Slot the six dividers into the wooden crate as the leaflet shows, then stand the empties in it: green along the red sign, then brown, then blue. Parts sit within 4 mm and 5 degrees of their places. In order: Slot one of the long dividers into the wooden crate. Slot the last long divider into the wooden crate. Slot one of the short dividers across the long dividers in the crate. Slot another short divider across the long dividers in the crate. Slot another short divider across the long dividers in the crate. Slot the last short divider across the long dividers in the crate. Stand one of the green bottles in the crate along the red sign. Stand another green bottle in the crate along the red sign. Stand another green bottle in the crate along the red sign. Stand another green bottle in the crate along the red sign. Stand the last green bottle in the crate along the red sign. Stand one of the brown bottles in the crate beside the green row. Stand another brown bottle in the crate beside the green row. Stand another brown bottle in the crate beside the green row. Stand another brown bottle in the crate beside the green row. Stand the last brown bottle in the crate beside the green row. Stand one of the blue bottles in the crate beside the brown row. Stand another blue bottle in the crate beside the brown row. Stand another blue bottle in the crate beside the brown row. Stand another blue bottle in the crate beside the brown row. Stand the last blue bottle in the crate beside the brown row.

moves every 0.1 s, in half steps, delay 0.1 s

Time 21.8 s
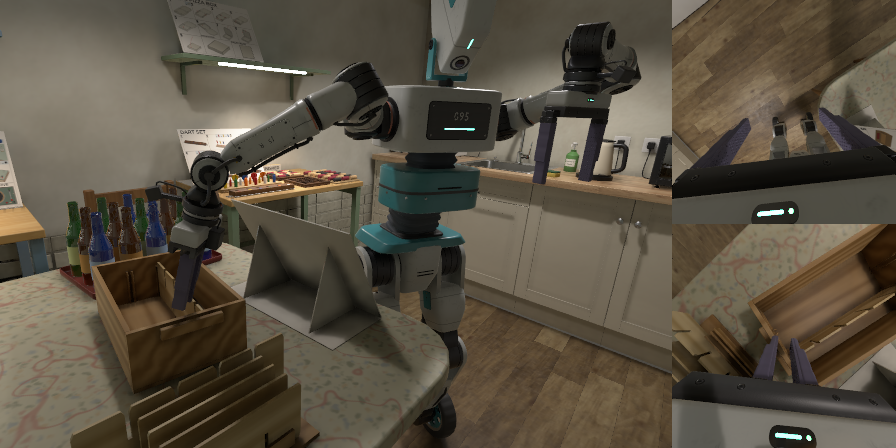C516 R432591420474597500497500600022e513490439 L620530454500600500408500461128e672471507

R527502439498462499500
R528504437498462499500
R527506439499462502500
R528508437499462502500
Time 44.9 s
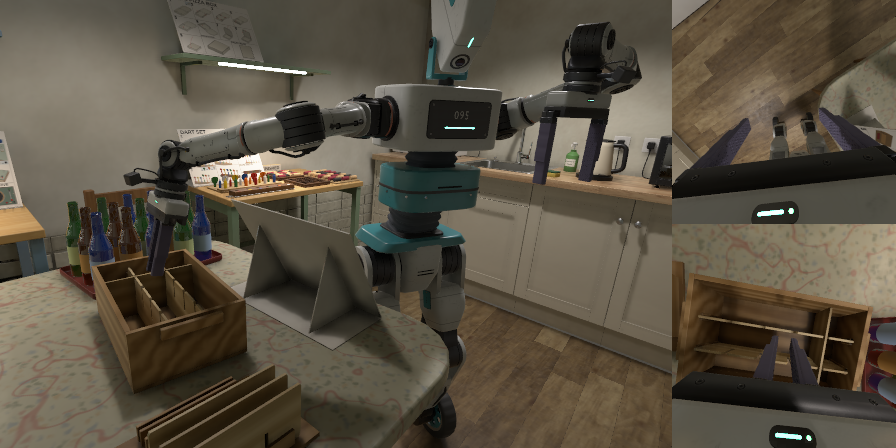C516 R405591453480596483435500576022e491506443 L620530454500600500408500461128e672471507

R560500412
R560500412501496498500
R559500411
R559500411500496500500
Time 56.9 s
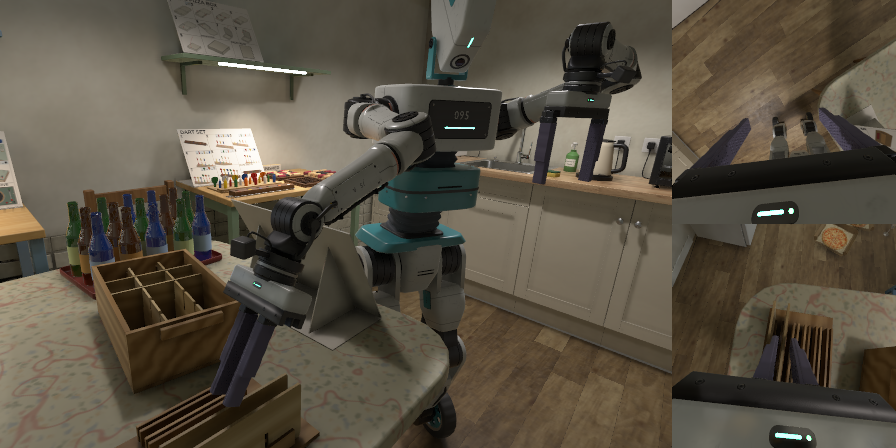C516 R465595365466587463427500568022e537510441 L620530454500600500408500461128e673471507

hold
R500526500
R498550499500502500500
R498556499
R500548500499500502478
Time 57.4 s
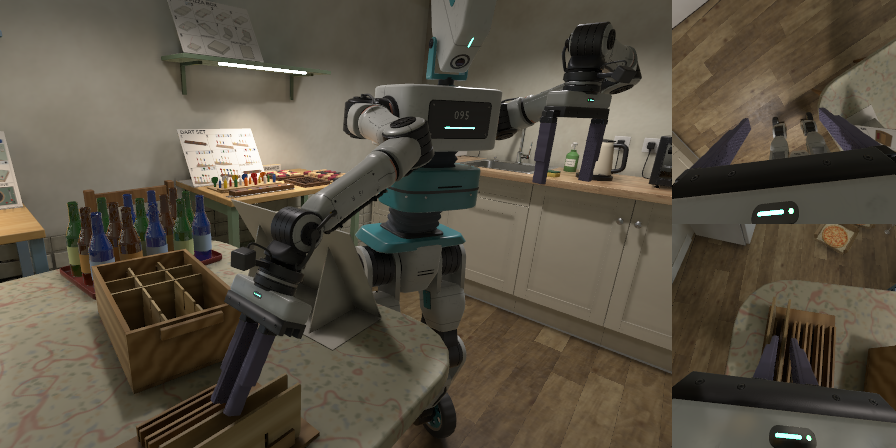C516 R465602365466587464428500569022e534516441 L620530454500600500408500461128e673471507

R502530501
R500512500500500500500
hold
R500500500
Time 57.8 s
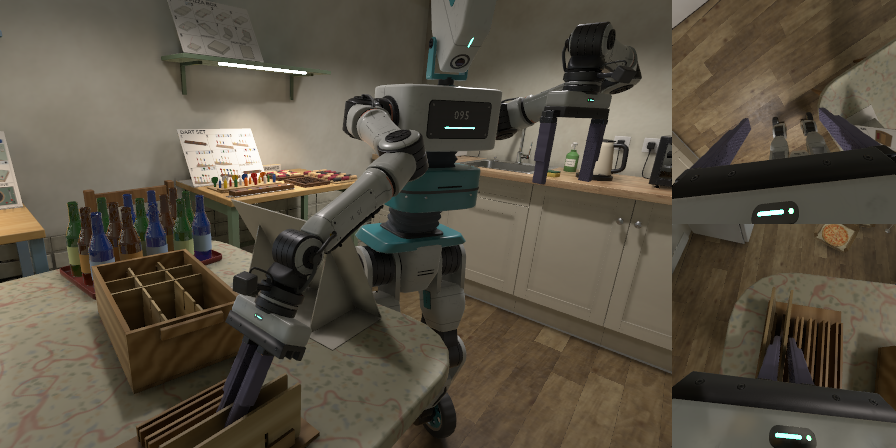C516 R465608365465586464427500569004e534519441 L620530454500600500408500461128e673471507

hold
hold
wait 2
R500470500
R499438502
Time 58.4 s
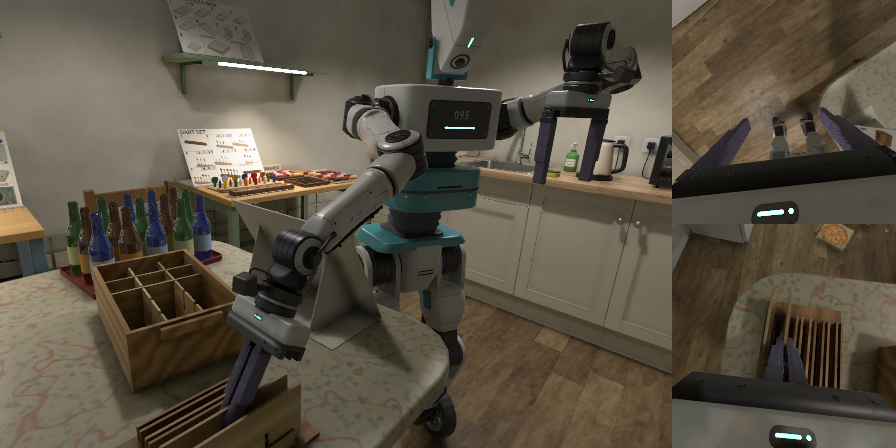C516 R465606365465586463427500569004e534517441 L620530453500600500408500461128e673471507

R496412507
R490406518
R470422543500502500500e513430500 Le499500502
R454448569502504501500e502434501
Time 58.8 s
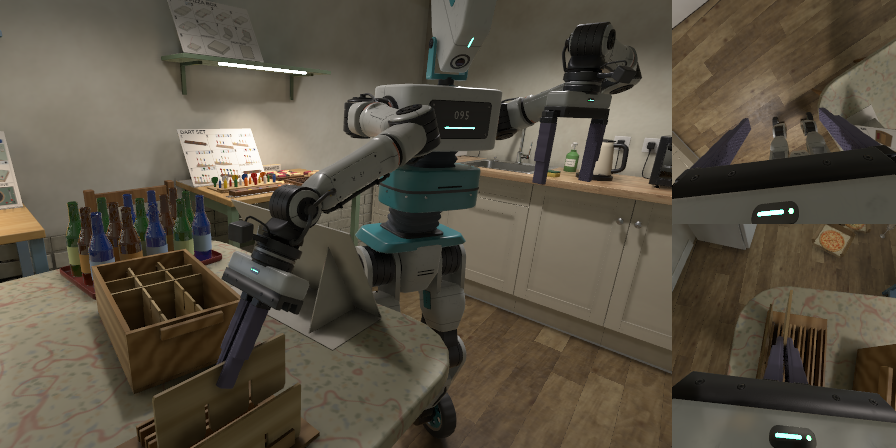C516 R462587370465586463428500569004e539503441 L621530454500600500408500461128e672471507

R446464583503506500500e497446503
R444466586501506498500
R442468585500504500500
R444470586502504501500
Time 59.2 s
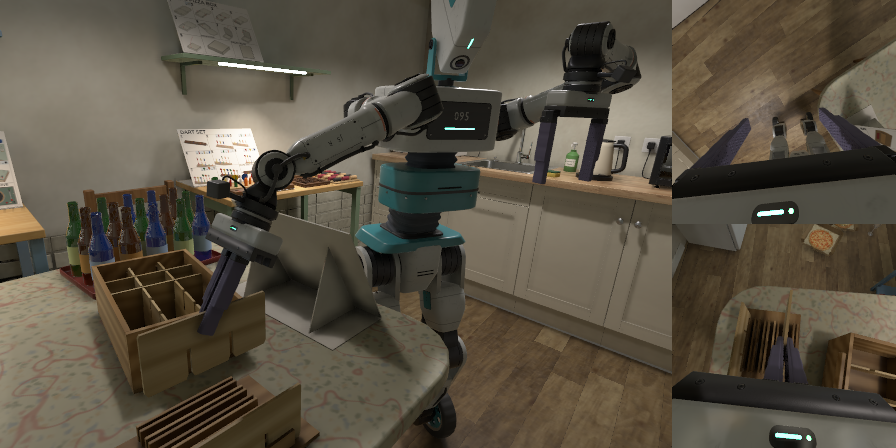C516 R448579391464586465430500572004e536491441 L620530454500600500408500461128e672471507

R444470586502506501500
R444470586
R444476586500504500500
R442480588501506498500e455476500
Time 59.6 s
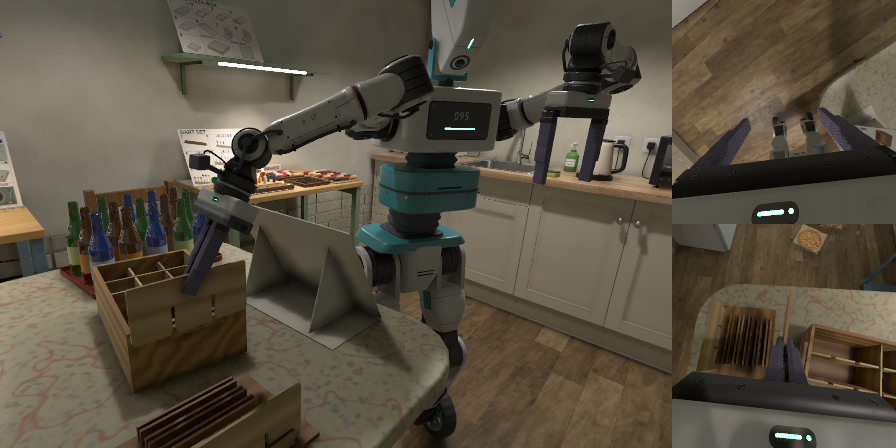C516 R435573410463586466433500574004e530485441 L620530454500600500408500461128e672471507

R441486589e448480500
R441494589500504500500e446492498
R441498589500506500500e443500498
R441500589502506501500e438500502
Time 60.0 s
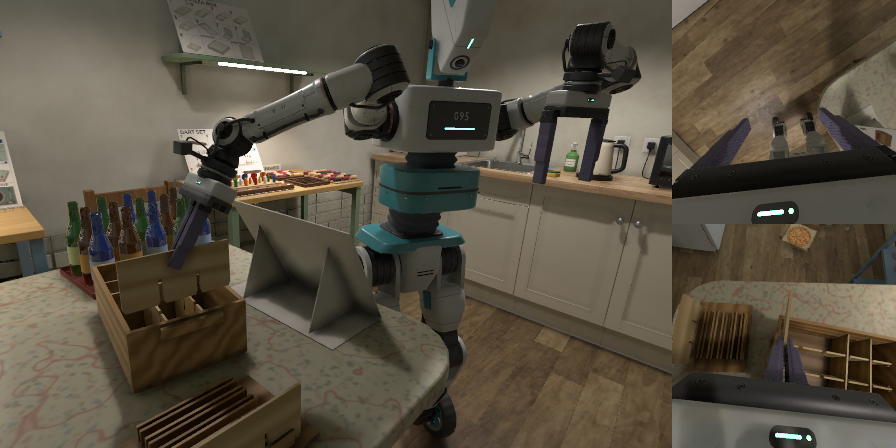C516 R424571427462587467435500576004e518482441 L620530454500600500408500461128e672471507

R444500586502504501500e432500505
R448500582500504500500
R458500564500504500500
R471502546
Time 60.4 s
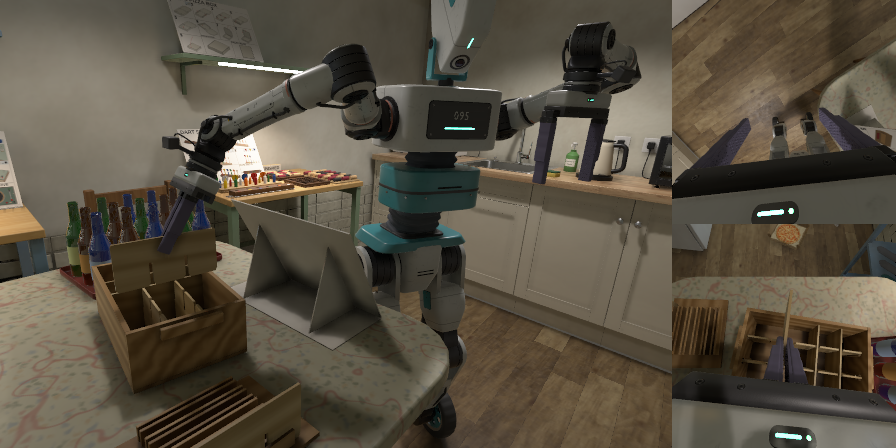C516 R413571444461587469437500578004e504483442 L620530454500600500408500461128e672471507

R482502527502502501500
R491502513
hold
R499500502
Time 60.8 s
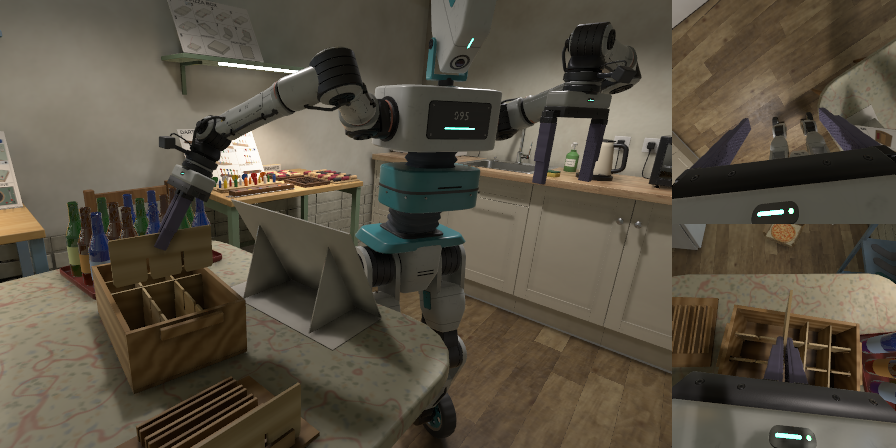C516 R410572448461587469438499578004e501484443 L620530454500600500408500461128e672471507

hold
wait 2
R500518500
R500536500497500500500
R499540502
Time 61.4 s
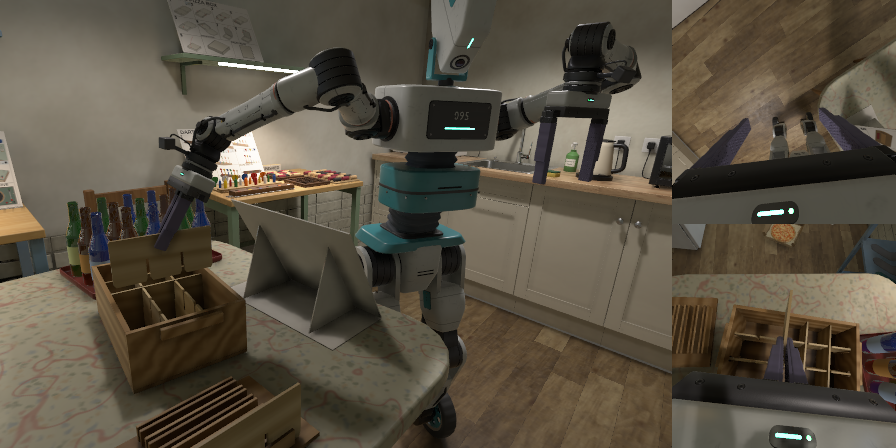C516 R410576448461586469438500578004e499486443 L620530454500600500408500461128e672471507

R500534503
R502532501
R501532498
R500534500
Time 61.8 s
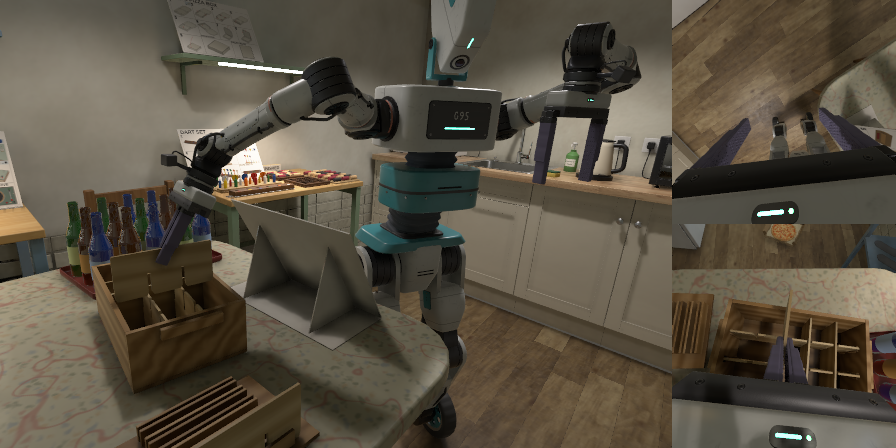C516 R410582449461586468438500578004e497490442 L620530454500600500408500461128e672471507

R500536500
R500544500e485518503
R500556500e482524503
R500562500e482530503
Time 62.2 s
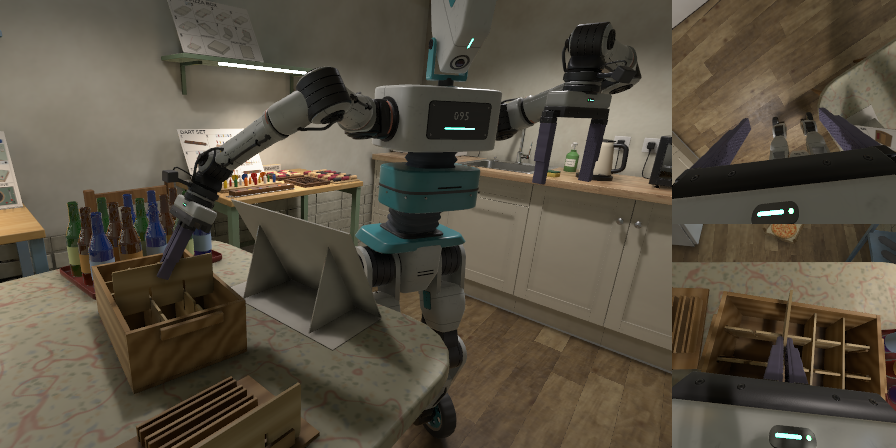C516 R410592448461586468438500579004e493495443 L621530454500600500408500461128e672471507

R500562500
R502554501
R502542501
R502530501
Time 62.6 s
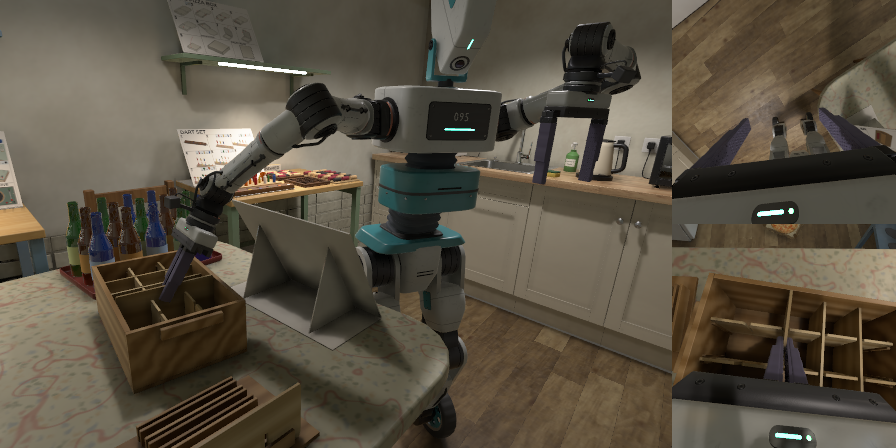C516 R410605448461586468438500578004e490502443 L620530453500600500408500461128e672471507

R500522500500500500518
R500512500
hold
hold
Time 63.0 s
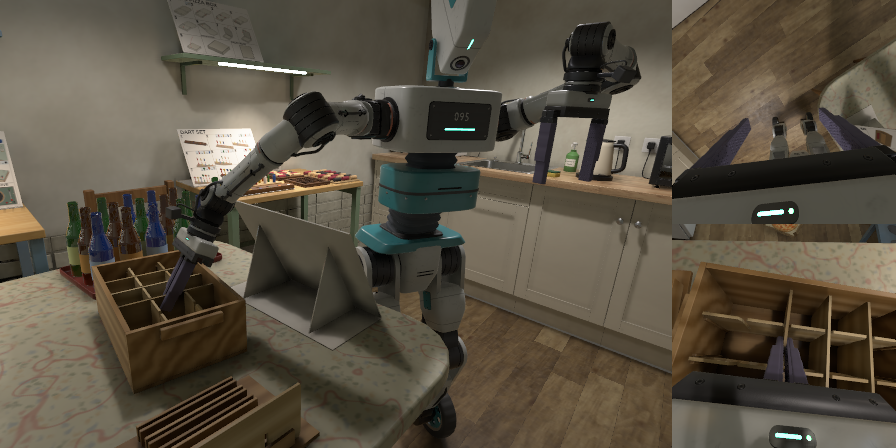C516 R410608448460586468438500578004e489504444 L621530454500600500408500461128e672471507

hold
hold
hold
hold
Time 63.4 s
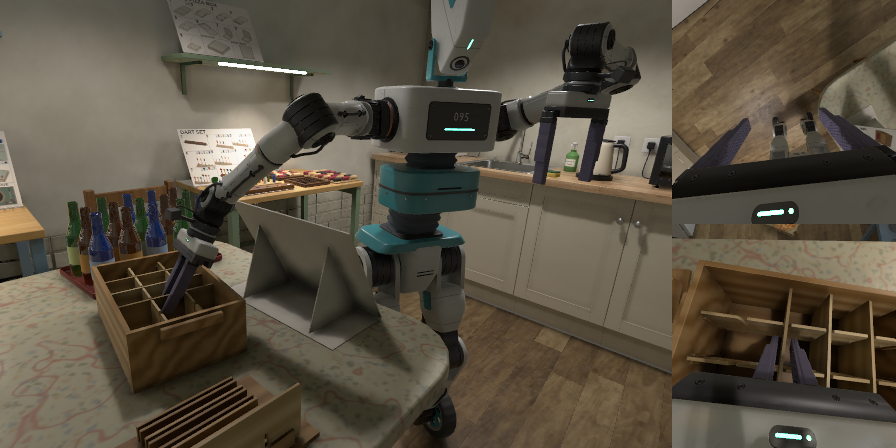C516 R410609448461586468438500578022e489504444 L620530454500600500408500461128e672471507

hold
R501468498
R503436497e518456494
R512420484e529442494
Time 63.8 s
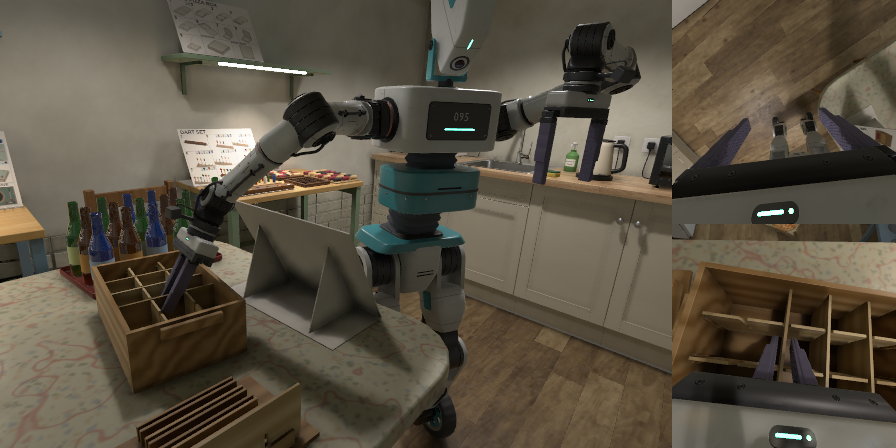C516 R410604448460586468438500578022e491499443 L620530453500600500408500461128e672471507

R522420469
R540448442500498500500
R554480420500496500500
R560498409501494498500e563480491
